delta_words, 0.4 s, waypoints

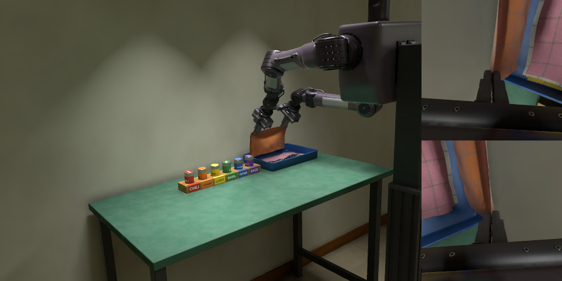R 367 429 2056, -31 82 48, -46 -58 68, 2. L 208 430 1952, -32 82 48, 46 57 -68, 2. Base. Camera 1412, -1 23 97, 100 6 0

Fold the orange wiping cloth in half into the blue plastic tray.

R right 6 down 29 near 9 tipaway 0 close 2 L right 6 down 28 near 9 tipaway 0 close 1 B500500500
